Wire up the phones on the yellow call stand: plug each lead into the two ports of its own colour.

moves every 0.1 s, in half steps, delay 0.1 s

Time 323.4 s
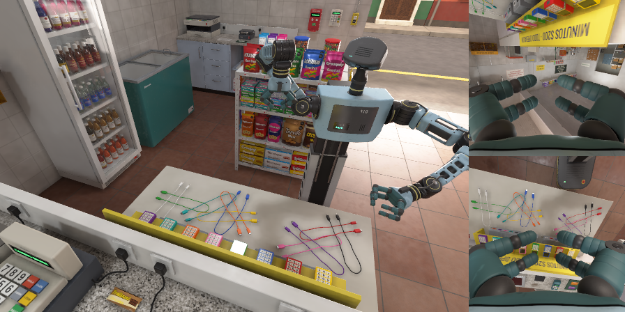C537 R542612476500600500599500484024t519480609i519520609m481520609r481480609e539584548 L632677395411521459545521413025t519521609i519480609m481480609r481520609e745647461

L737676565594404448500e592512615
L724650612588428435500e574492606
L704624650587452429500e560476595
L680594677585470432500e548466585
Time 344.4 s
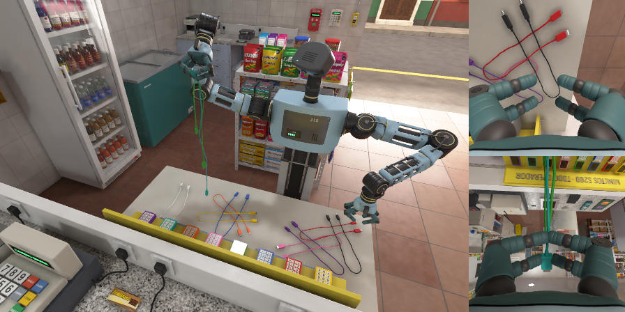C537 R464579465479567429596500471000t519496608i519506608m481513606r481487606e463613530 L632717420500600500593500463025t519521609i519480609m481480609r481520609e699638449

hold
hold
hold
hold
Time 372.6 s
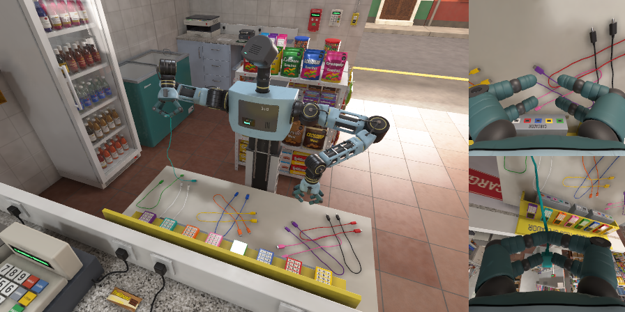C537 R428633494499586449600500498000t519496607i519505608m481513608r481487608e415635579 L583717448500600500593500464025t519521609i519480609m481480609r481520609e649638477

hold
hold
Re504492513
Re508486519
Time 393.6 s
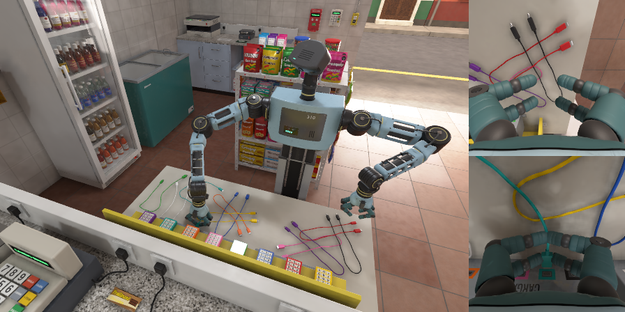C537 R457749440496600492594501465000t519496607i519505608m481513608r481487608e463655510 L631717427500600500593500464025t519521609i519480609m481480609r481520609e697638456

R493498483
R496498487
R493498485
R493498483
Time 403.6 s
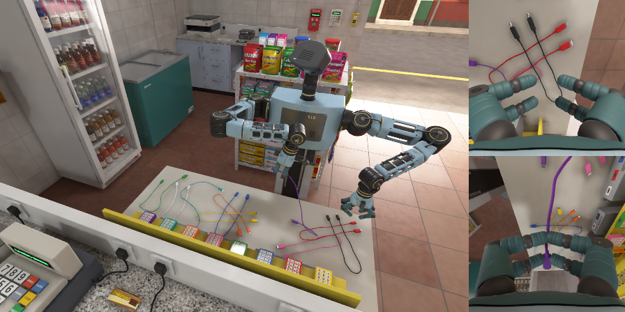C537 R548678456480598507463499407000t519496607i519506607m481511607r481489607e486625474 L631717427500600500593500464025t519521609i519480609m481480609r481520609e697638456

R495350507509458525500e555346543
R498348502507456525500e561356556
R498350500505456526500e565368566
R500350498503454526500e567380575
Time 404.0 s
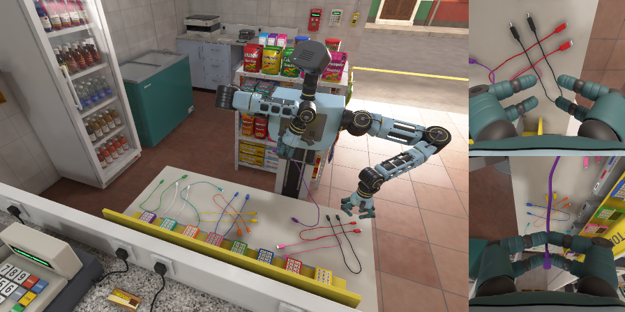C537 R547651456464593504489499401000t519496607i519506607m481511607r481489607e496594483 L631717427500600500593500464025t519521609i519480609m481480609r481520609e697638456

R500350498499454527500e566392586
R498350498497452527500e565408588
R498350498495450527500e555430579
R495350497495448527500e545446571
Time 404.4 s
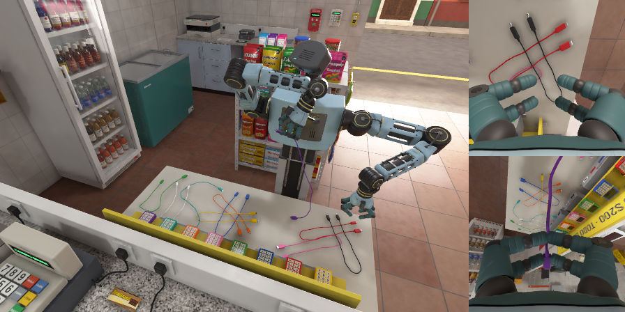C537 R547626455452587492515499401000t519496607i519506607m481511607r481489607e506578497 L631717427500600500593500464025t519521609i519480609m481480609r481520609e697638456

R495350497491446528500e539456572
R495352495489446528500e536460575
R495352495487444529500e529468570
R495354495485446527500e517478558
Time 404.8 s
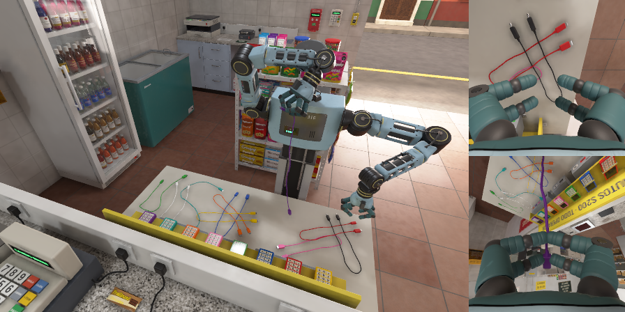C537 R546602454445579473544499410000t519496607i519506607m481511607r481489607e512571509 L631717427500600500593500464025t519521609i519480609m481480609r481520609e697638456

R495374495484452523500e507486541
R493398495485460517500e499492529
R493434495490474512500
R495462497493484507500
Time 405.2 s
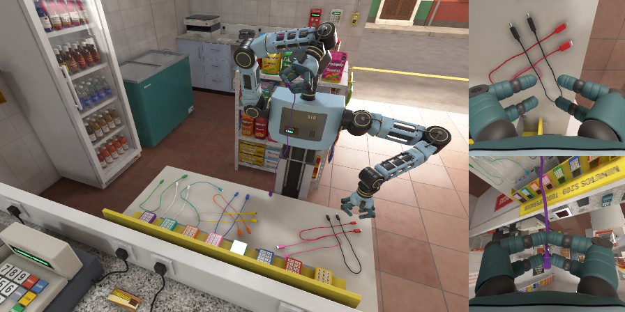C537 R546582452446569453566500425000t519496607i519506607m481511607r481489607e513569514 L631717427500600500593500464025t519521609i519480609m481480609r481520609e697638456

hold
hold
R499496504
hold
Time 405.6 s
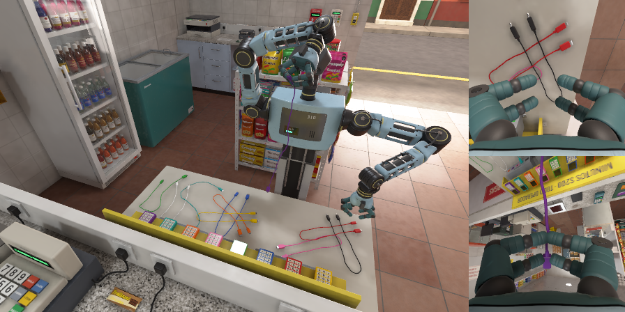C537 R546579451447567449569500428000t519496607i519506607m481511607r481489607e513569515 L631717427500600500593500464025t519521609i519480609m481480609r481520609e697638456

hold
hold
hold
hold
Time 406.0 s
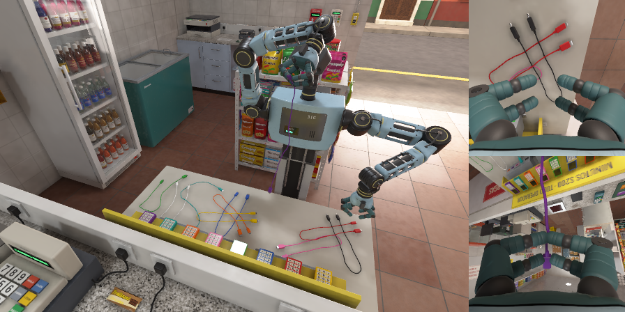C537 R546579451447567449569500428000t519496607i519506607m481511607r481489607e513569515 L631717427500600500593500464025t519521609i519480609m481480609r481520609e697638456

R499500504
hold
hold
hold
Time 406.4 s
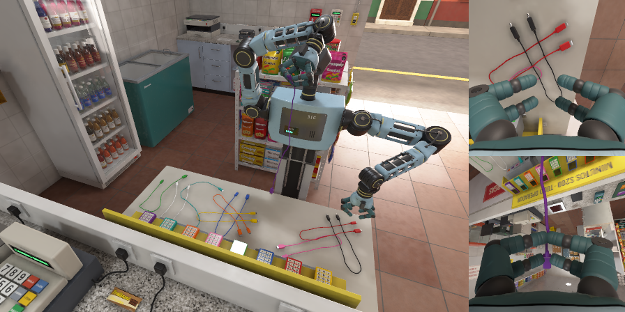C537 R546579451447567449569500428000t519496607i519506607m481511607r481489607e513569515 L631717427500600500593500464025t519521609i519480609m481480609r481520609e697638456

hold
hold
hold
hold
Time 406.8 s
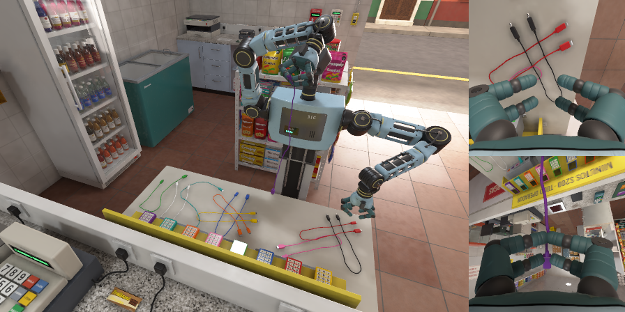C537 R546579451447567449569500428000t519496607i519506607m481511607r481489607e513569515 L631717427500600500593500464025t519521609i519480609m481480609r481520609e697638456

hold
hold
hold
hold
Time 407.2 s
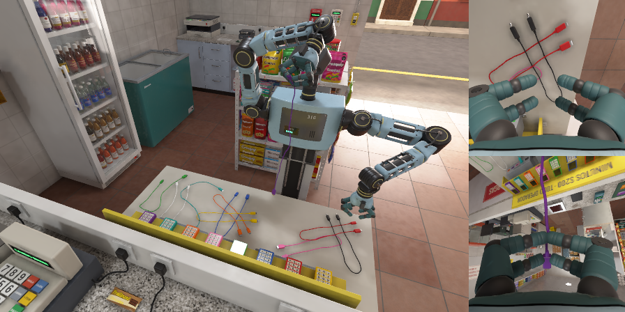C537 R546579451447567449569500428000t519496607i519506607m481511607r481489607e513569515 L631717427500600500593500464025t519521609i519480609m481480609r481520609e697638456

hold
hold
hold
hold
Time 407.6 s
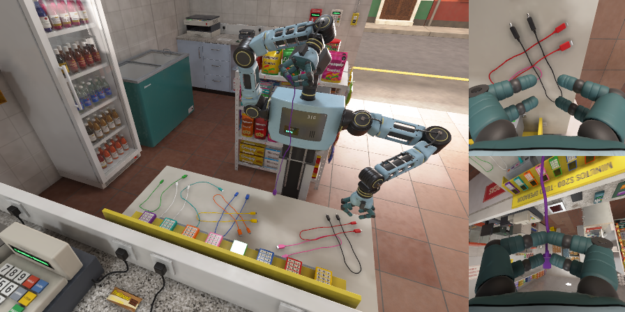C537 R546579451447567449569500428000t519496607i519506607m481511607r481489607e513569515 L631717427500600500593500464025t519521609i519480609m481480609r481520609e697638456

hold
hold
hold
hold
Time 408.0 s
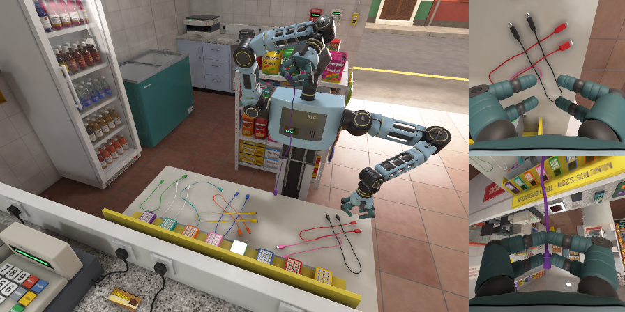C537 R546579451447567449569500428000t519496607i519506607m481511607r481489607e513569515 L631717427500600500593500464025t519521609i519480609m481480609r481520609e697638456

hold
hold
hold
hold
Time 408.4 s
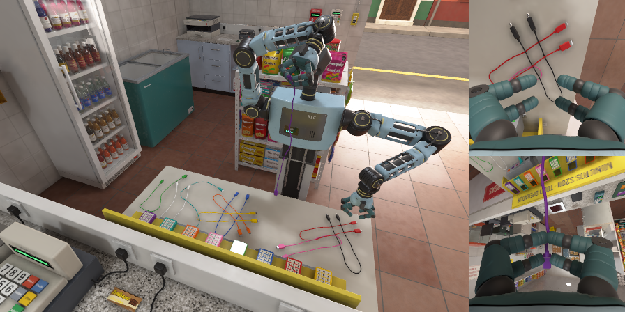C537 R546579451447567449569500428000t519496607i519506607m481511607r481489607e513569515 L631717427500600500593500464025t519521609i519480609m481480609r481520609e697638456

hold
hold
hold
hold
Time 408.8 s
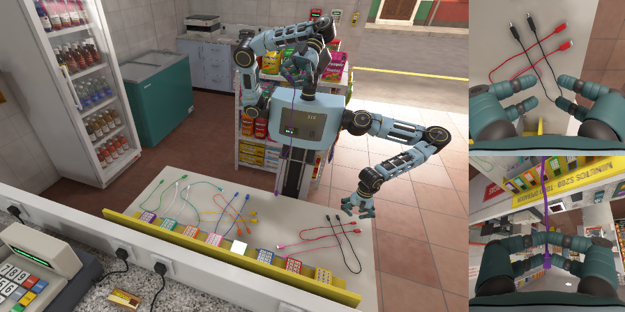C537 R546579451447567449569500428000t519496607i519506607m481511607r481489607e513569515 L631717427500600500593500464025t519521609i519480609m481480609r481520609e697638456

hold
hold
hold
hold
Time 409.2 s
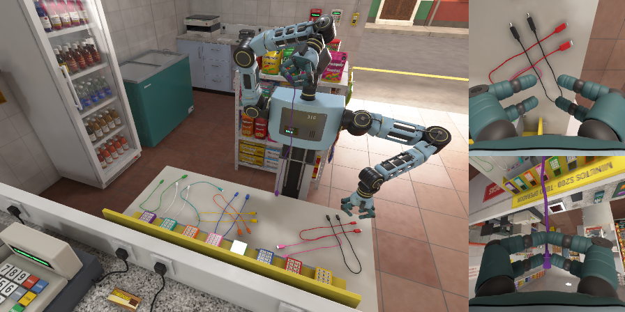C537 R546579451447567449569500428000t519496607i519506607m481511607r481489607e513569515 L631717427500600500593500464025t519521609i519480609m481480609r481520609e697638456

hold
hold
R482502515500494500500
R465504529500490500500
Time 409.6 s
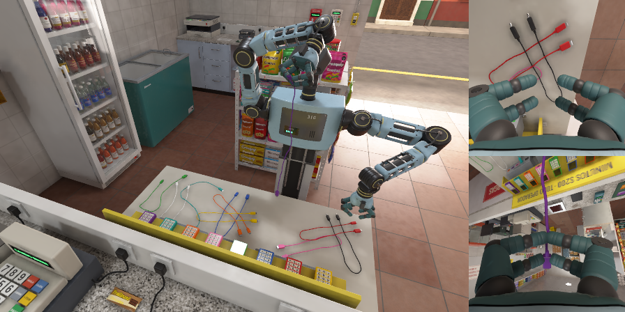C537 R545579452447567448570500428000t519496607i519506607m481511607r481489607e512569515 L631717427500600500593500464025t519521609i519480609m481480609r481520609e697638456

R439508546500482500500
R419510559500476500500e396528553
R398514575500468500500e372548568
R382516587500462500500e360572580
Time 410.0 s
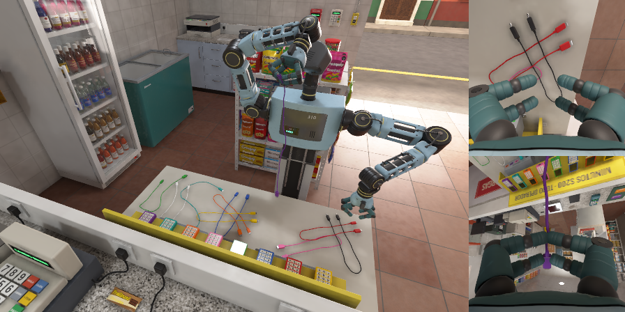C537 R534581459454567442578500438000t519496607i519506607m481511607r481489607e496573523 L631717427500600500593500464025t519521609i519480609m481480609r481520609e697638456

R367518597502458500500e355600585
R362520602502456500500e360624580
R362520600502458500500e379638571
R369520595502460500500
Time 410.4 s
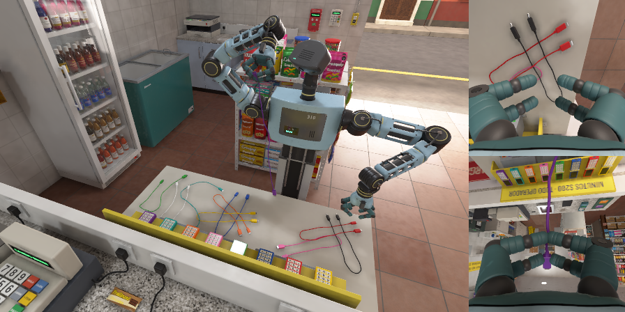C537 R513584475470567432591499459000t519496607i519506607m481511607r481489607e473592536 L631717427500600500593500464025t519521609i519480609m481480609r481520609e697638456

R385516584502466500500
R403514572502470502500
R429508556500478502500
R448506540500484502500
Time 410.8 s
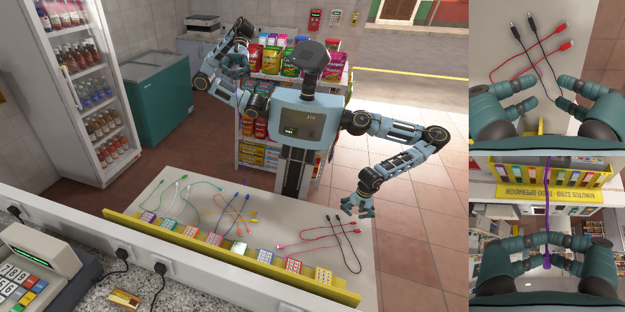C537 R496586487483567427597499477000t519496607i519506607m481511607r481489607e464610545 L631717427500600500593500464025t519521609i519480609m481480609r481520609e697638456

R470502524
R484502513502496500500
R495500507
hold
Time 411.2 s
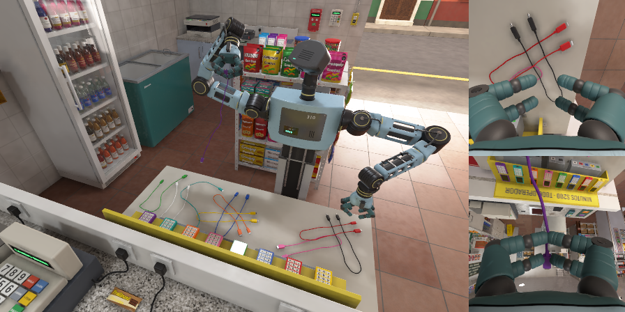C537 R492587489486567427598499480000t519496607i519506607m481511607r481489607e463614547 L631717427500600500593500464025t519521609i519480609m481480609r481520609e697638456

hold
hold
hold
hold
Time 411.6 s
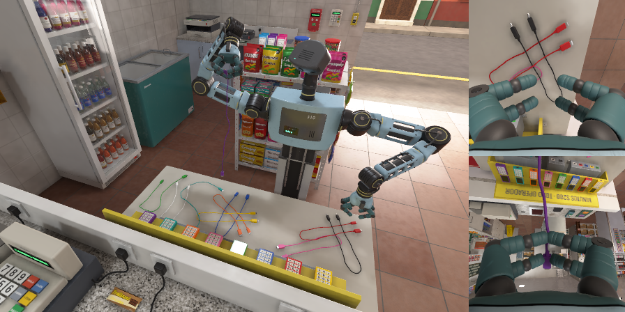C537 R492587490486567427598499480000t519496607i519506607m481511607r481489607e463614547 L631717427500600500593500464025t519521609i519480609m481480609r481520609e697638456

R503500504
hold
hold
hold
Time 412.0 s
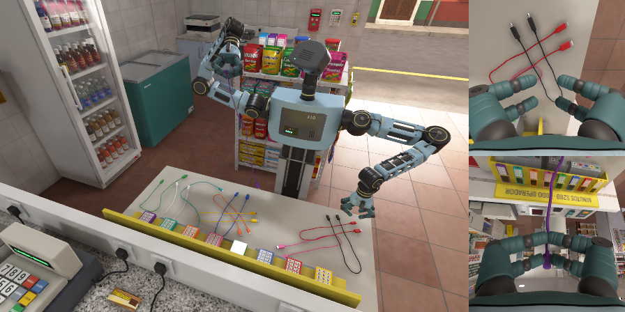C537 R492587490486567427598499480000t519496607i519506607m481511607r481489607e463614547 L631717427500600500593500464025t519521609i519480609m481480609r481520609e697638456

hold
R502498502
hold
B501497500
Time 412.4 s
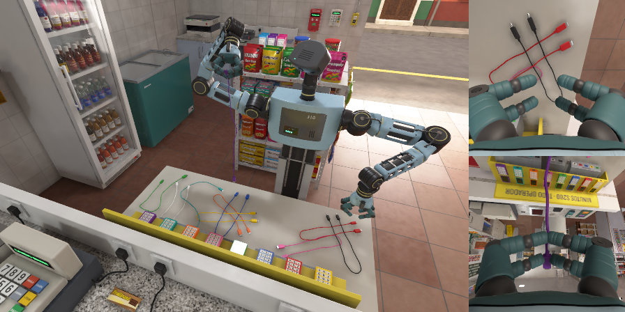C537 R492587490486567427598499480000t519496607i519506607m481511607r481489607e463614547 L631717427500600500593500464025t519521609i519480609m481480609r481520609e697638456

B502487500
B505472500
B508458500
B510449500
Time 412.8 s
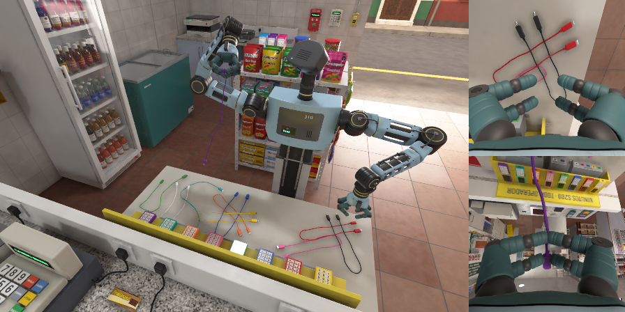C537 R485586491485567427598500480000t519496607i519506607m481511607r481489607e453614549 L623717429500600500593500464025t519521609i519480609m481480609r481520609e687638458

B510446500
B509449500
B508458500
B506471500
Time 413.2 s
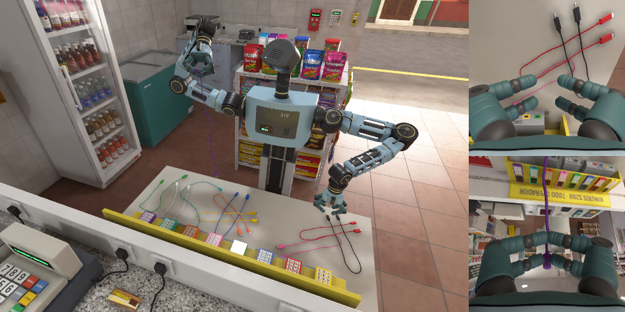C537 R459587496486567427598499480000t519496607i519506607m481511607r481489607e432614553 L599716433501600500593499464025t519521609i519480609m481480609r481520609e667638462

B503486500
hold
hold
hold
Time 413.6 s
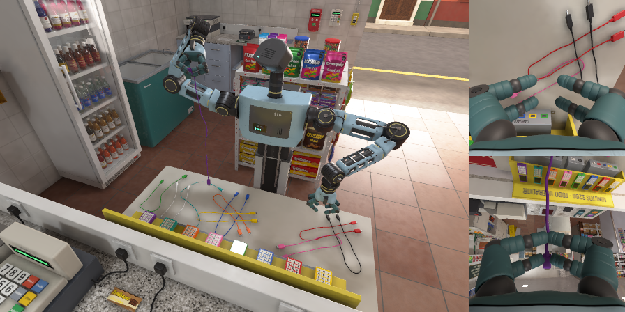C537 R459587496486567427598500480000t519496607i519506607m481511607r481489607e429613553 L597717434500600500593500464025t519521609i519480609m481480609r481520609e663638463

hold
hold
hold
hold
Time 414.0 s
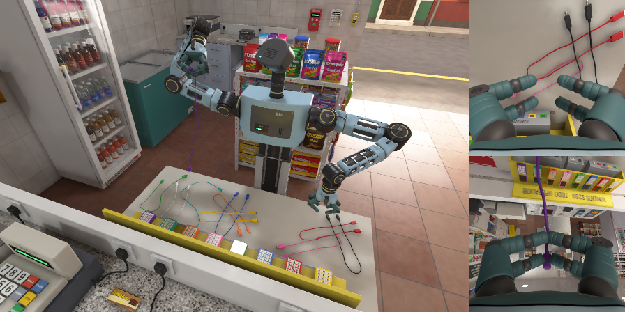C537 R458587496486567427598499480000t519496607i519506607m481511607r481489607e429614553 L596717434500600500593500464025t519521609i519480609m481480609r481520609e663638463

hold
hold
hold
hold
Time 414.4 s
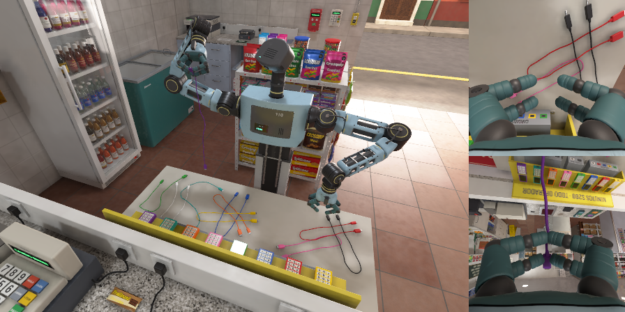C537 R458587496486567427598500480000t519496607i519506607m481511607r481489607e429614553 L597717434500600500593500464025t519521609i519480609m481480609r481520609e663638463

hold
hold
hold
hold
